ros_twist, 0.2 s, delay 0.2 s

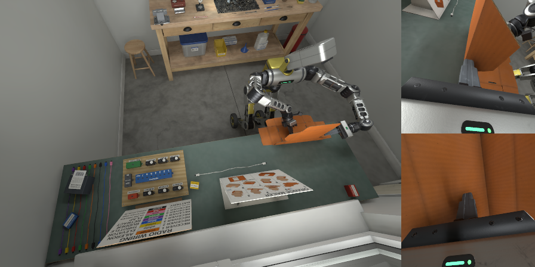R 472 -15 877, 63 35 -70, 74 2 67, 0. L 550 148 979, -1 -89 -45, -100 2 0, 0. Base. Camera 840 -761 1941, -39 5 -92, 14 99 0

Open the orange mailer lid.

right_twist: {linear: {x: 0.001, y: -0.001, z: -0.004}, angular: {x: -0.03, y: -0.02, z: 0.00}}
right_gripper: {position: 0.000}
left_twist: {linear: {x: 0.000, y: 0.000, z: 0.000}, angular: {x: 0.00, y: 0.00, z: 0.00}}
left_gripper: {position: 0.000}
cmd_vel: {linear: {x: 0.000, y: 0.000}, angular: {z: 0.00}}
